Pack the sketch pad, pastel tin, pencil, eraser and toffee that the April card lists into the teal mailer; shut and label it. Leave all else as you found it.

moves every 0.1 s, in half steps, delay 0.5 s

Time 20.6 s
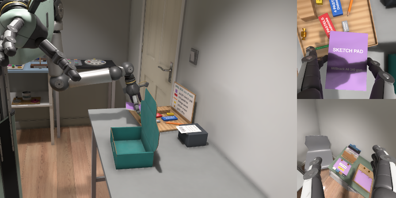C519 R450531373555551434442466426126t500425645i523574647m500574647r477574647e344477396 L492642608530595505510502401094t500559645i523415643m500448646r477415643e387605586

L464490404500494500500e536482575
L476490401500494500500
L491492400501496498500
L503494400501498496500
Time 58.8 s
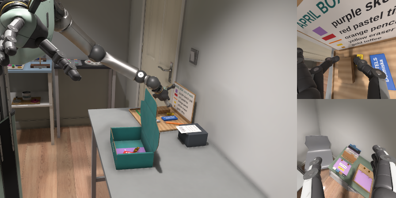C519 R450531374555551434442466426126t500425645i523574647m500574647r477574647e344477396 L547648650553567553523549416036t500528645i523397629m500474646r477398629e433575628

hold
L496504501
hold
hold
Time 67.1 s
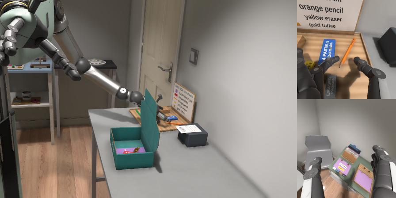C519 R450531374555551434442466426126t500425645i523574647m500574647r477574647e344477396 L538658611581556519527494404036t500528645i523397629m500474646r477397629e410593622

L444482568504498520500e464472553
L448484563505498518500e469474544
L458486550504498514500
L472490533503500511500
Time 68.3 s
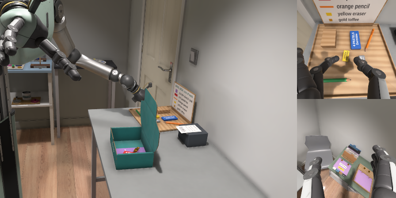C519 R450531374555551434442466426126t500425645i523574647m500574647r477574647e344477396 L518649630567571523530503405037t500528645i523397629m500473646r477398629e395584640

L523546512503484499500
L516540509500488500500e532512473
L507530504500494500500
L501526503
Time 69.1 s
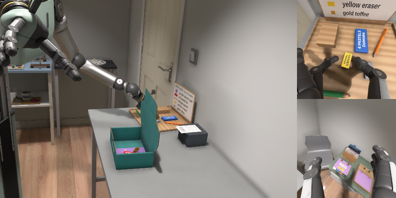C519 R450531374555551434442466426126t500425645i523574647m500574647r477574647e344477396 L524661633563571532542504409040t500530645i523397629m500472647r477398629e404589632

hold
L497504503t500500501m500502500
L497500503t500496501m500505500
hold
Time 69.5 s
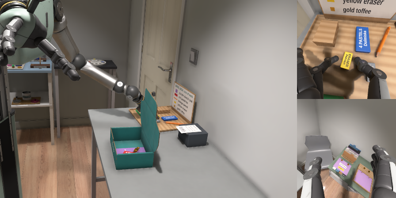C519 R450531373555551434442466426126t500425645i523574647m500574647r477574647e344477396 L524663633564570532542503409039t500529645i523397629m500472647r477398629e405589630

Lt500495500m500505500
Lt500494500m500505500
Lt500494500m500505500
Lt500494500m500505500
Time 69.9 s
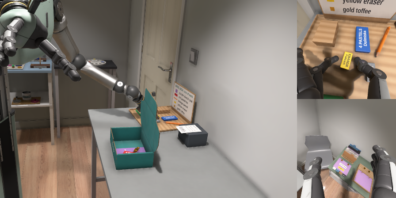C519 R450531374555551434442466426126t500425645i523574647m500574647r477574647e344477396 L524663633564570532542503409038t500528645i523397629m500473647r477398629e405589630

Lt500494500m500505500
Lt500494499m500505500
Lt500498499m500501499
Lt500495498i500502502m500506497r500502501
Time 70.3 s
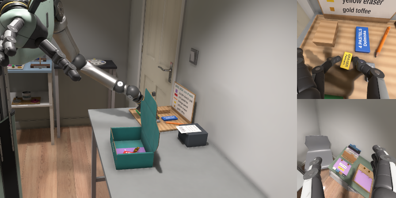C519 R450531374555551434442466426126t500425645i523574647m500574647r477574647e344477396 L524663633563571532542503409028t500524645i523397629m500479647r477398629e405589630

Lt500492497i500505504m500511496r500505504
Lt500491497i500506505m500513496r500506505
L495500503i500506505m500512496r500506505
L495492503t500491497i500506505r500506505
L497480501i500506505r500507505
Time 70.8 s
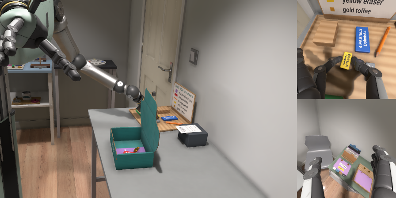C519 R450531374555551434442466426126t500425645i523574647m500574647r477574647e344477396 L524663633563570532542504409021t500521645i523397629m500482647r477398630e405589630

L500464500t500494498i500507505m500507498r500507504
L498456499t500496499i500507504m500504499r500506504e494490517
L498460499i500504503r500505503e497488516
L499466502i500503502
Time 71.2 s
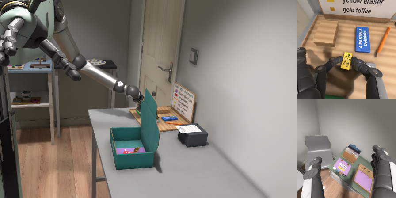C519 R450531374555551434442466426126t500425645i523574647m500574647r477574647e344477396 L524663633563571532542504409018t500520645i523403634m500484646r477404635e404589631

L500480500r500501500
L497492501i500499499
hold
Li500499499r500498499
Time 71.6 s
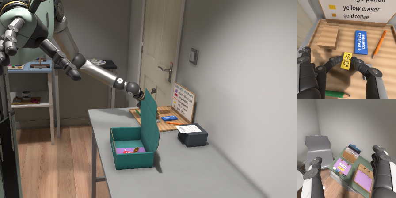C519 R450531374555551434442466426126t500425645i523574647m500574647r477574647e344477396 L524656633563571532542504409019t500520645i523411640m500483646r477412640e403587634

L496498499
L485496487
L471492474501502498500
L449488456501506496500
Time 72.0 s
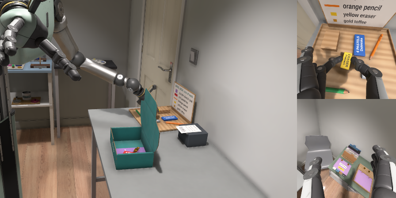C519 R450531374555551434442466426126t500425645i523574647m500574647r477574647e344477396 L524652633563571532542504409019t500520645i523412640m500483646r477414641e402587634

L433484442501508496500e458490524
L426482431501508498500m500506498e462486525
L424480429501508498500t500495498i500502501m500508497r500502501e469486524
L428482424501508498500t500494498i500504502m500509497r500504502e480488517
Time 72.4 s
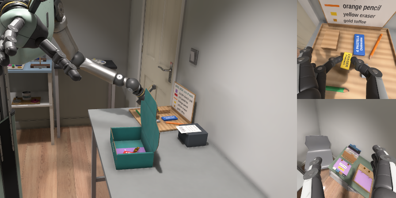C519 R450531374555551434442466426126t500425645i523574647m500574647r477574647e344477396 L522652631563570532541504409019t500520645i523412640m500483646r477412640e400587635

L433484421501508496500t500493498i500506503m500510497r500506503e493492508
L437484416501510496500t500492498i500507503m500511496r500507504e503500499
L442484414501512498500t500491497i500506503m500512495r500506503e509512486
L449484412501512498500e511524472
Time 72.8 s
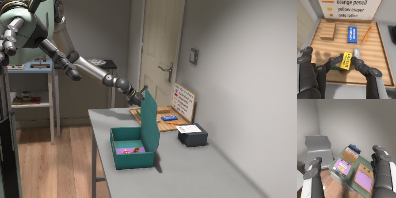C519 R450530374555551433442466426126t500425645i523574647m500574647r477574647e344477396 L508648618567569529536504407019t500520645i523412640m500483646r477412640e391584641

L455484407501512498500i500503502m500513495r500503501e514534456
L462486403500512500500r500502501e515540442
L472486400500512500500t500493498m500511497e514544431
L479488398499512502500t500494498m500509497e500550416
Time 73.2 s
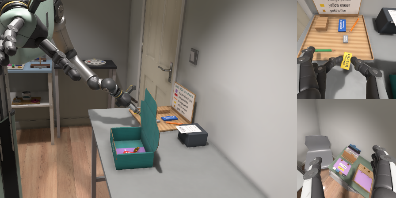C519 R450531374555551434442466426126t500425645i523574647m500574647r477574647e344477396 L494644599570567524529504404018t500519645i523418643m500483646r477418643e391584641

L484490396499512502500t500496499i500498499m500505498r500498499e477554398
L496490398499514502500i500495497m500506498r500495498e462550384
L505492396501514504500i500493496r500493497e460542377
L516494400501514504500t500496499i500493496r500493497e484528387
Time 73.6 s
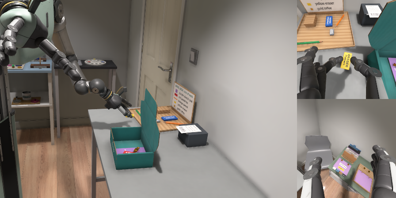C519 R450531374555551433442466426126t500425645i523574647m500574647r477574647e344477396 L485641578572567517520504402017t500519645i523422645m500484646r477422645e393592629

L526494403501514504500
L536496404498514506500i500496498r500497498
L543498407498514506500
L543504413500514506500m500507498e548496438
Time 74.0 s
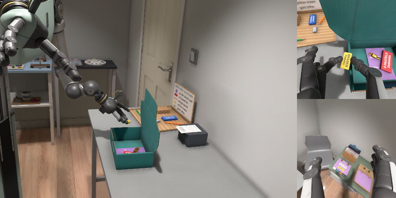C519 R450531374555551434442466426126t500425645i523574647m500574647r477574647e344477396 L483639555572568510510504401019t500519645i523419644m500483646r477419644e387603604

L537514420500514506500t500495498i500501501m500509497r500501500e540494448
L523542449t500494498i500504502m500510497r500503501
L509568480499504502500t500493497i500506503m500511496r500505503
L499568497t500492497i500506503m500512495r500506503
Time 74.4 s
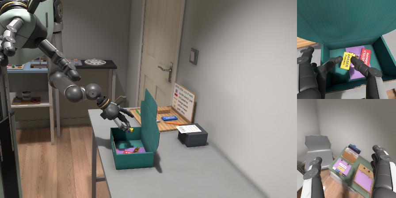C519 R450531373555551434442466426126t500425645i523574647m500574647r477574647e344476396 L490639532570572503499504400019t500519645i523413640m500483646r477413641e393605585

L495554503t500491497i500505503m500513495r500505503
L496538505i500504502r500504502
L499528504498500499500t500495498m500508497
L499514504t500499500i500498499m500501500r500498499
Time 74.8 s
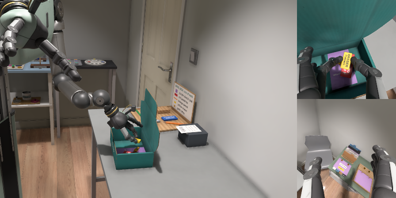C519 R450531373555551434442466426126t500425645i523574647m500574647r477574647e344476396 L497646517567574498492505400018t500519645i523414641m500484646r477415641e397604577

Lt500502501i500496498m500497501r500497498
Lt500503501m500496501
Lt500503500m500496501r500498499
Lt500503500m500495501
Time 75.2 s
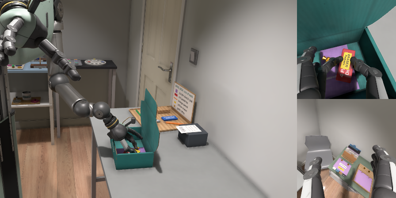C519 R450531374555551434442466426126t500425645i523574647m500574647r477574647e344476396 L497657517567574497491505401012t500517644i523420644m500487645r477420644e394604576

Lt500504500m500495501
Lt500507500i500493496m500491500r500493496
Li500488493r500488493
Lt500505500i500487492m500495500r500487491
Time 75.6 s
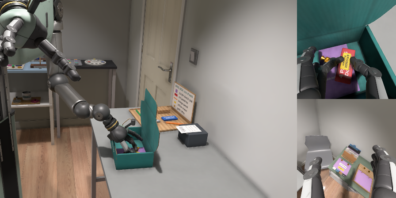C519 R450531373555551434442466426126t500425645i523574647m500574647r477574647e344476396 L497658517567574497491504400015t500518645i523418643m500486645r477418643e394604576

Li500488492r500488492
Li500491493r500491493
Li500494495
Lr500497497
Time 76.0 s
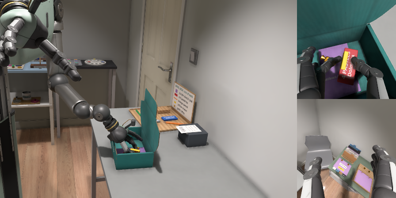C519 R450531373555551434442466426126t500425645i523574647m500574647r477574647e344477396 L497659517567574497491504400028t500523645i523414641m500477646r477414641e394604576

Li500498498r500497497
hold
Lr500497497
hold
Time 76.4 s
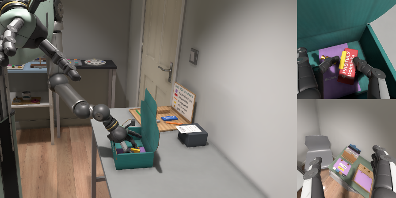C519 R450531373555551434442466426126t500425645i523574647m500574647r477574647e344476396 L497658517567574497491504400035t500527645i523400632m500474646r477399631e394604576

hold
Lr500497498
L499498504
Lr500496496e507500504
Lr500498498
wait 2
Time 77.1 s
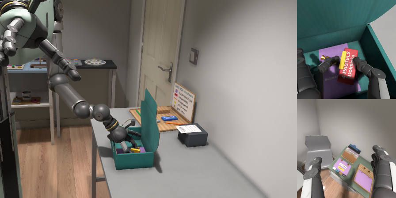C519 R450531373555551434442466426126t500425645i523574647m500574647r477574647e344476396 L497658517567574497491504400035t500527645i523398629m500474646r477401633e394604576

L499480502
L497458501t500498500m500501500
L497434503t500495500m500504500
L494418511e520498511
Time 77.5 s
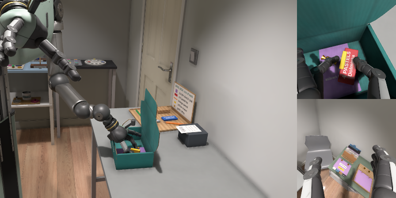C519 R450531374555551434442466426126t500425645i523574647m500574647r477574647e344477396 L497658517567574497491504400035t500527645i523398629m500474646r477398630e395604577

L477436539501500496500t500495500m500504500e502500539
L460462569501498492500t500495500m500504500e474504567
L450484589501498492500t500495500m500504500e454502584
L448494594501500492500t500495500m500504500e445496591
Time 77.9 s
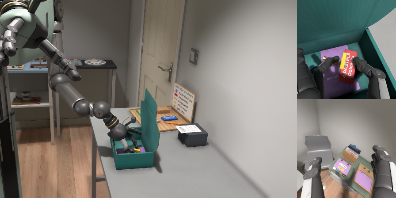C519 R450531373555551434442466426126t500425645i523574647m500574647r477574647e344477396 L497652518567574497491504400034t500527645i523398629m500474646r477398629e396604577

L457498598501500492500t500495500m500504500e447488598
L469498599500500494500t500495500m500504500e453478605
L483498604499502496500t500495500m500504500e462466610
L494500608501504496500t500495500m500504500e469454614
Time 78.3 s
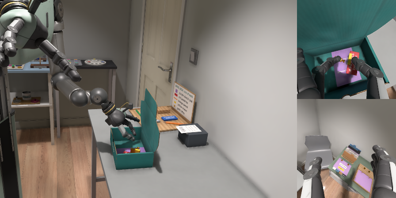C519 R450531373555551434442466426126t500425645i523574647m500574647r477574647e344476396 L491640528570572497492505400024t500521645i523398629m500479646r477398629e391605591

L504500609501504496500m500504500e480444613
L514500606501506498500t500498500m500504500
L522500606500506500500t500498499m500503499
L527502604502506501500t500495498i500504503m500507497r500504503
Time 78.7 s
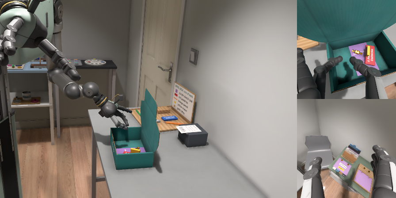C519 R450531374555551434442466426126t500425645i523574647m500574647r477574647e344477396 L483639549573568497491505401014t500516645i523398629m500484646r477398629e380600614

L537504598501504503500t500500501i500499500m500502500r500499500e519440569
L550504590502504507500t500498500i500500501m500503500r500500501
L563502584501504509500t500496498i500503503m500506498r500503503
L570504576503502509500t500501500i500499499m500499501r500499499
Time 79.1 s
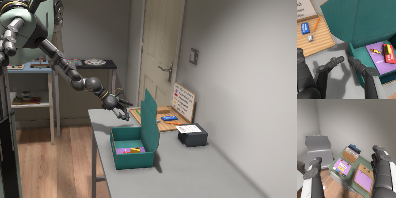C519 R450531374555551434442466426126t500425645i523574647m500574647r477574647e344477396 L485639572575567495488507401006t500512645i523398629m500488646r477398629e377587637

L579506566504500512500e561498499
L586506558504500512500e576506487
L593506545504498514500t500502501e583514472
L596508536504496514500i500497497r500496496e594520457
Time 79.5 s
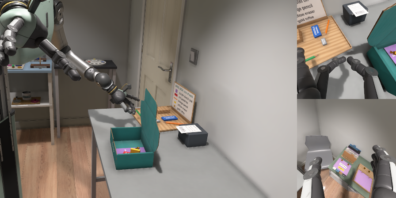C519 R450531374555551434442466426126t500425645i523574647m500574647r477574647e344477396 L495640593572569494484508402001t500510645i523398629m500492646r477398629e383576649

L599508524504496514500r500497497e603516448
L602506517505494516500e610508439
L599504513506494515500i500497498e614494434
L587504512504494514500r500497498e603482437
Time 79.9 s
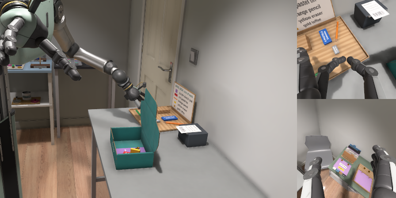C519 R450531374555551434442466426126t500425645i523574647m500574647r477574647e344477396 L513642607566575496483509402002t500511644i523401632m500491646r477401632e399578646

L566500511503494509500i500496496e582480449
L544500508503496505500i500498498r500496496
L518500504501498503500r500498498
hold
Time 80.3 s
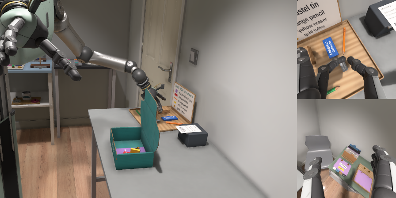C519 R450531374555551433442466426126t500425645i523574647m500574647r477574647e344477396 L535644612557582500486510401003t500511645i523401632m500491646r477401632e422579633

L497498501
hold
L499502502
L502514501
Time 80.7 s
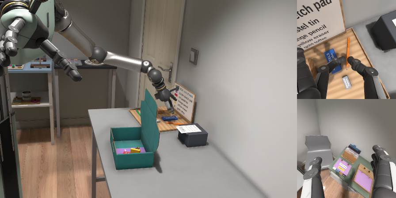C519 R450531374555551434442466426126t500425645i523574647m500574647r477574647e344477396 L548645614551586503488510401003t500511645i523398629m500491646r477398630e435576626

L504526501
L506540502
L510546503502500501500
L506542500
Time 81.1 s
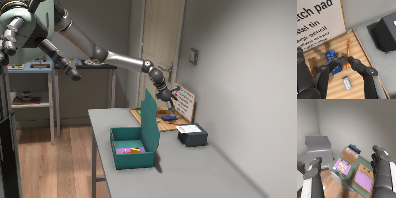C519 R450531374555551434442466426126t500425645i523574647m500574647r477574647e344477396 L549645614551586503489510401003t500511645i523397629m500491646r477397629e435576625

L504532501
L499526502
L497520503
L497518501
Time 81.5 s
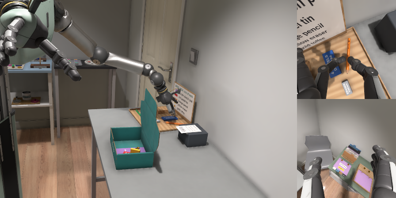C519 R450531374555551434442466426126t500425645i523574647m500574647r477574647e344477396 L550653614551586503488510401003t500511645i523397629m500491646r477397629e438576621

L498518499
hold
L497502501
hold
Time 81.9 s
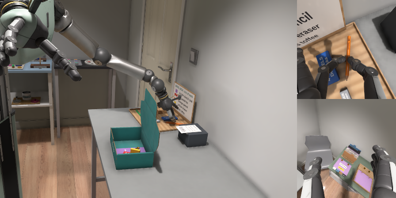C519 R450531374555551434442466426126t500425645i523574647m500574647r477574647e344477396 L551660614550586503488511401003t500511645i523398629m500491646r477397629e440576617

hold
L484502497
L471502491
L462504488t500502501
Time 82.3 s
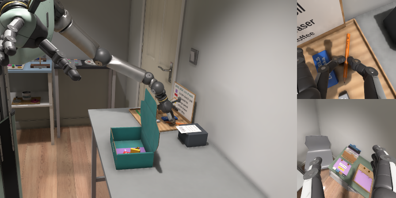C519 R450531374555551434442466426126t500425645i523574647m500574647r477574647e344477396 L551663614551586503488511401003t500511645i523398629m500490646r477397629e441576616

L460504487e465516522
L458504486m500499500e467514525
L458504486e468512521
L463504486t500503501
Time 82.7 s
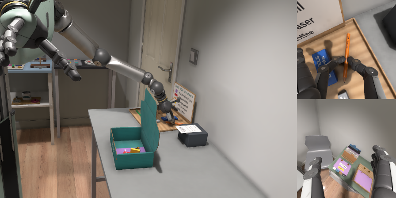C519 R450531374555551434442466426126t500425645i523574647m500574647r477574647e344477396 L549663613551586504489511401003t500511644i523398629m500490646r477397629e438578618

L468504489
L479504493
Lm500501500
Lt500504501
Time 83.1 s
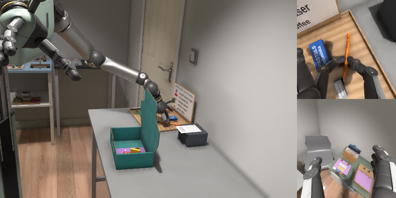C519 R450531374555551434442466426126t500425645i523574647m500574647r477574647e344477396 L541663610551586504489511401003t500511645i523398629m500490647r477397629e430581623

hold
L494504500t500504502
L480504496
L468504489t500504502
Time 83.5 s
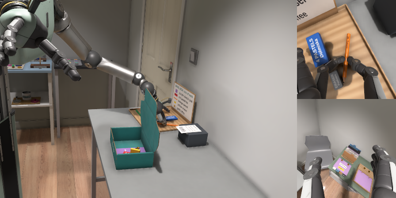C519 R450531374555551434442466426126t500425645i523574647m500574647r477574647e344477396 L538663608551586504489511401003t500511644i523398629m500490647r477397629e426582625

L458504486t500504502
L454504485
L454504487
L456504486
L454504485
L454504485t500505501m500498500
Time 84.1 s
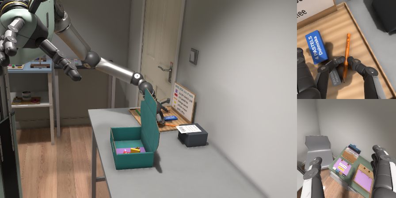C519 R450531374555551434442466426126t500425645i523574647m500574647r477574647e344477396 L534663607551586504489511401004t500511645i523398629m500490647r477397629e422584627

L458504488t500509501m500495500
L463502490499502502500t500514501m500492500e480498515
L478494495t500514500
L490486499500498500500t500512500
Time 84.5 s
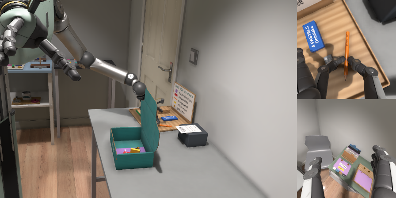C519 R450531374555551434442466426126t500425645i523574647m500574647r477574647e344477396 L526662604551586504489511401004t500512645i523398629m500490647r477397629e416585629

L497474503500494500500t500505500
L498468506500492500500t500497500
L498470508500490500500t500494500
L496474507500490500500
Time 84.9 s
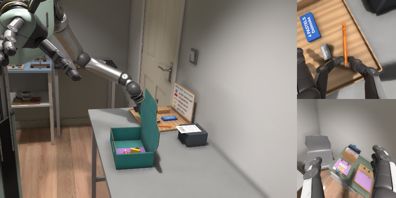C519 R450531374555551434442466426126t500425645i523574647m500574647r477574647e344477396 L517662601551586504488511401015t500518645i523398629m500485646r477397629e410586633

hold
L499494502e496506494
hold
hold
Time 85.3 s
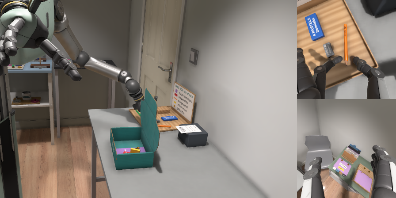C519 R450531374555551434442466426126t500425645i523574647m500574647r477574647e344477396 L517657602551586506493511401025t500524645i523398629m500482647r477397629e409586633

hold
hold
Lt500503501m500497501
Lt500516504m500484504
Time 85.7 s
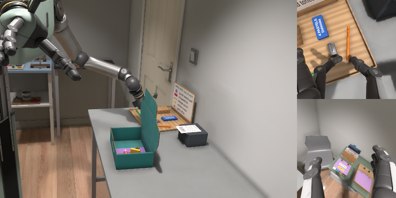C519 R450531374555551434442466426126t500425645i523574647m500574647r477574647e344477396 L517654603550586508496511401020t500520645i523398629m500482647r477397629e408587633

Lt500533505m500464504
Lt500548500m500452500
Lt500544496m500458496
Lt500531494
hold
Lt500508498
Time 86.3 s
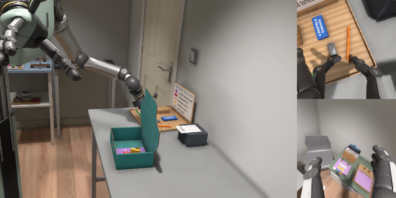C519 R450531374555551434442466426126t500425645i523574647m500574647r477574647e344477396 L517655603550586508496511401034t500526647i523398629m500474649r477397629e408587633

Lt500504499
L500498500498496499500t500498500m500503500
L504500501497488503500t500493500m500507500
L506500500496484505500t500490500m500510500e506522464
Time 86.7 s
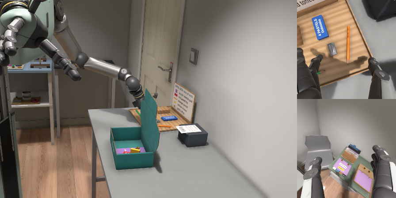C519 R450531374555551434442466426126t500425645i523574647m500574647r477574647e344477396 L517655603550586508496511401126t500573646i523398629m500427647r477397629e408587633

L508498496496482505500t500490499m500511499e502528454
L505500497498480506500t500491499m500511499e503526453
L506500500498478506500t500492499m500511500
L508500501496478505500t500493499m500510500e512514462
